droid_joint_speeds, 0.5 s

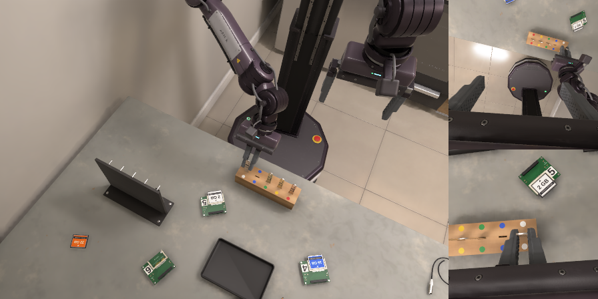R joints 22 20 -63 81 0 -64 73, 509 -58 83, 49 -8 -87, -15 -99 1, 12. L joints 122 26 -117 95 -76 27 156, 505 122 446, 0 0 -100, 0 -100 0, 110. Torso joints 936. Base. Camera 968 9 962, -48 -15 -87, -33 94 2

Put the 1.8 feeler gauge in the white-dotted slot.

[0.01, -0.03, -0.02, -0.08, 0.03, 0.06, 0.00, 1.00, 0.00, 0.00, 0.00, -0.01, 0.00, 0.00, 0.00, 0.00, 0.000, 0.000, 0.000, 0.000]
